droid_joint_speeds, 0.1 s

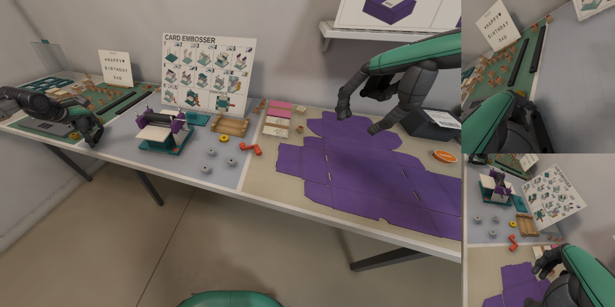R joints 115 82 -67 129 -80 80 -159, 429 -228 233, 0 0 -100, 87 49 0, 36, tips 15 21 124, 24 72 125, 6 72 125, -10 41 66, -21 39 60. L joints 98 67 -89 68 77 -49 21, 655 508 12, 0 0 -100, -97 -24 0, 64, tips 15 7 124, 15 -100 125, 6 -44 74, -10 -41 66, -21 -39 60. Torso joints 149. Base. Head 0 32. Camera 198 0 387, 69 0 -72, 0 -100 0

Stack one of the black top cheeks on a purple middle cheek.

[0.00, 0.00, 0.00, 0.00, 0.00, 0.00, 0.00, 0.62, 0.000, 0.000, 0.000, 0.000, 0.000, 0.000, 0.000, 0.000, 0.000, 0.000, 0.000, 0.000, 0.000, 0.000, 0.000, 0.03, -0.04, 0.04, -0.10, 0.14, -0.11, -0.12, 0.39, -0.002, -0.058, -0.001, -0.003, 0.045, -0.002, 0.000, 0.000, 0.000, 0.000, 0.000, 0.000, 0.000, 0.000, 0.000, 0.000, 0.000, 0.000, 0.00, 0.00, 0.00]
